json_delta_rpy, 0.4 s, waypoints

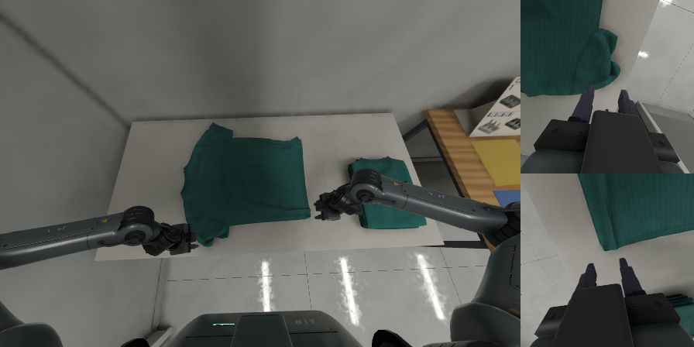R 326 -247 135, 1 10 -99, 100 -5 1, 44. L 231 259 135, 1 -11 -99, -99 -11 0, 45. Base. Camera 216 -2 866, 36 -1 -93, -3 -100 0

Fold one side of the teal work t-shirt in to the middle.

{"right": {"position": {"x": -3.4, "y": 21.4, "z": -92.3}, "rotation": {"roll": -2.9, "pitch": 0.4, "yaw": 3.4}, "grip": 0.50}, "left": {"position": {"x": -19.0, "y": -25.4, "z": -93.2}, "rotation": {"roll": 3.0, "pitch": 0.2, "yaw": -5.8}}, "base": {"forward": 0.1, "left": -0.1, "turn_left": 0.0}}
